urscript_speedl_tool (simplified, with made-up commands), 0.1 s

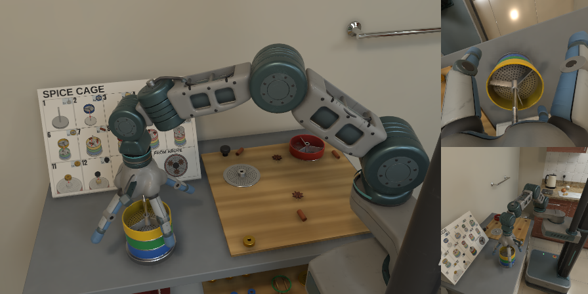R -176 645 671, 0 100 0, -63 0 77, 160, tips 0 -93 157, 122 0 140, 0 93 157, -123 0 139. Base. Camera 744, -1 56 83, 100 1 0

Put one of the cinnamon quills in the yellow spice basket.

speedl(in_tool([-0.005, -0.002, -0.120, 0.00, 0.00, 0.04]), a=5)
rq_move(0)
set_thumb([0.000, 0.000, 0.000])
set_index([0.000, 0.000, 0.000])
set_middle([0.000, 0.000, 0.000])
set_ring([-0.004, 0.000, -0.010])
set_base([0.000, 0.000, 0.00])
